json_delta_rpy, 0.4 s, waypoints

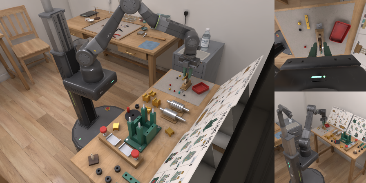R 666 176 88, 0 0 -100, 99 -16 0, 22. Base. Camera 900 -751 753, -42 64 -64, 87 49 -7

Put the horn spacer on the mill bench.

{"arm": {"position": {"x": 0.1, "y": 0.1, "z": -0.3}, "grip": 0.00}, "base": {"forward": 0.1, "left": 0.1, "turn_left": 0.0}}
